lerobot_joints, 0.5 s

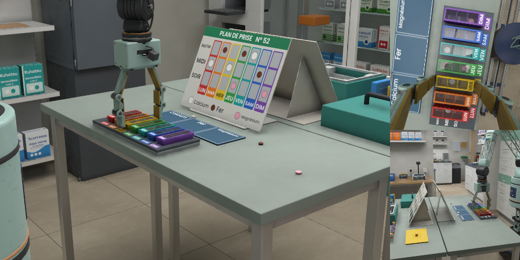R joints -29 50 110 0 20 119, 670 356 49, 0 0 -100, -100 0 0, 122. Torso joints 262. Base. Camera -242 -1112 546, 58 76 -30, 79 -61 -1
{"j1.pos": -29.0, "j2.pos": 50.1, "j3.pos": 109.6, "j4.pos": 0.2, "j5.pos": 20.4, "j6.pos": 118.7, "grip.pos": 69, "t1.pos": 261.8, "forward.pos": 0.0, "left.pos": 0.0, "turn_left.pos": 0.0}

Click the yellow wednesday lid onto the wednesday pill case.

{"j1.pos": -29.2, "j2.pos": 44.6, "j3.pos": 110.4, "j4.pos": 0.2, "j5.pos": 25.0, "j6.pos": 118.9, "grip.pos": 69, "t1.pos": 261.9, "forward.pos": 0.0, "left.pos": 0.1, "turn_left.pos": 0.0}
